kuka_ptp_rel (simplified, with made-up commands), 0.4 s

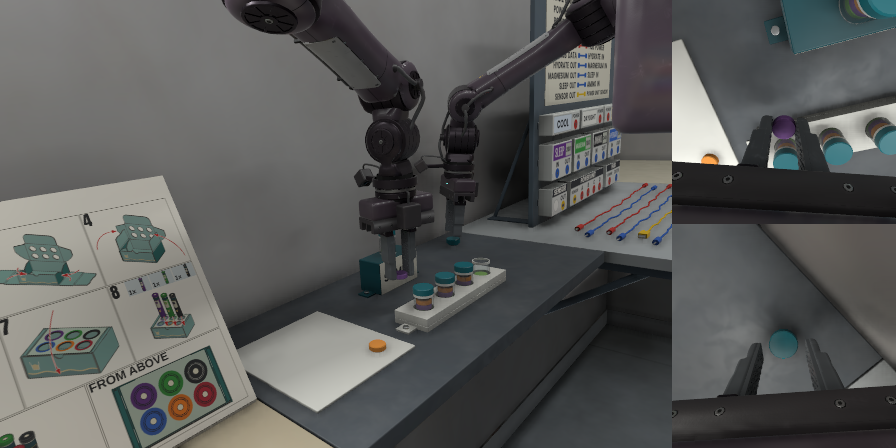R joints 93 43 -124 74 -53 12 74, 567 -317 38, 7 8 -99, 76 -65 0, 42. L joints 91 17 -112 95 -68 -1 148, 444 40 69, 0 0 -100, -32 -95 0, 23. Torso joints 781. Base. Camera -10 601 324, 71 -67 -23, -70 -71 -9

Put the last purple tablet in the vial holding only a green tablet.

R: PTP_REL {A1 -0.16, A2 -0.08, A3 -0.01, A4 -0.10, A5 0.13, A6 -0.04, A7 0.01}
L: PTP_REL {A1 -1.07, A2 -13.91, A3 3.48, A4 -6.07, A5 -3.27, A6 1.08, A7 8.22}
L: GRIP(19.9)
SET_torso({t1 1.3})
